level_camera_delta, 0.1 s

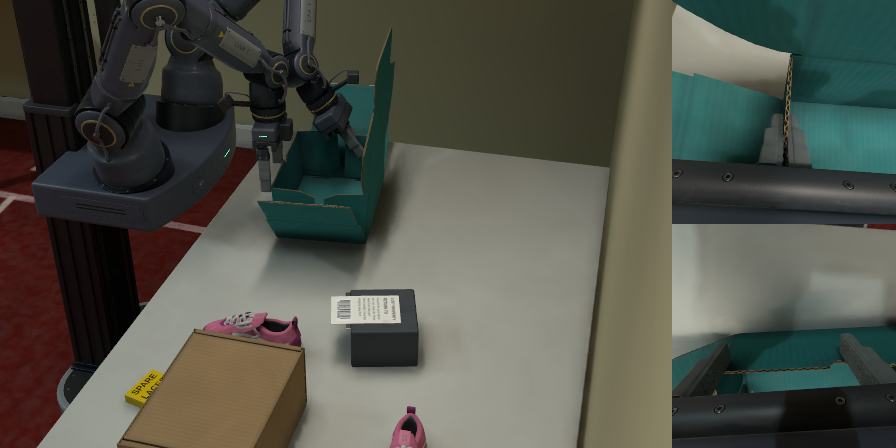R -146 937 1719, 0 100 0, 14 0 99, 110. L 35 971 1869, 58 81 -11, -18 0 -98, 2. Base. Camera 1046, -1 53 85, 100 2 0

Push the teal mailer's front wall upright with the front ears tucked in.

R514499500500503500501 L508499500502495506498 B500500500
